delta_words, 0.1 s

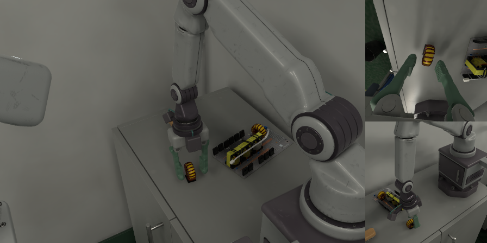R -18 676 684, 3 100 -9, 95 0 32, 44. Camera 721, -4 61 79, 100 6 0

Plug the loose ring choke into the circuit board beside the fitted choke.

R right 0 close 38
